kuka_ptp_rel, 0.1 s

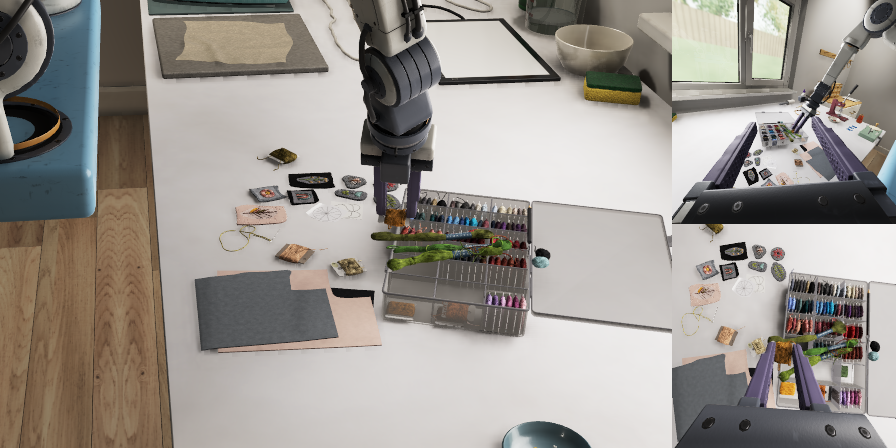R joints -11 50 112 79 23 44, 706 -8 101, 14 41 -90, 95 -32 0, 24. L joints 89 39 141 52 86 13, 474 298 324, 77 -64 -7, -61 -76 23, 80. Torso joints 741. Camera 408 -1076 708, 18 85 -50, 98 -18 4

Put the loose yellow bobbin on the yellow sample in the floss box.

R: PTP_REL {A1 2.16, A2 0.76, A3 -0.13, A4 -0.54, A5 0.23, A6 -1.66}
R: GRIP(19.7)
